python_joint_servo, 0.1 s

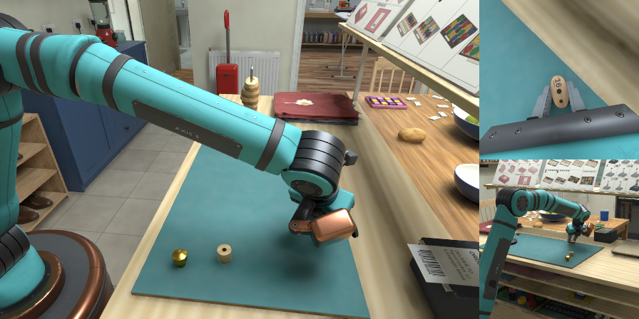R joints 15 24 85 32 60 103, 926 -124 36, 34 39 -86, 75 -66 -1, 30. Camera 717 -580 461, 5 85 -52, 100 -5 0
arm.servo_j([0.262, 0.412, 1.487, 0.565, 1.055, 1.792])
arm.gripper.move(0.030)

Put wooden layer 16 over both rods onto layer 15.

arm.servo_j([0.222, 0.362, 1.484, 0.544, 1.083, 1.857])
arm.gripper.move(0.019)
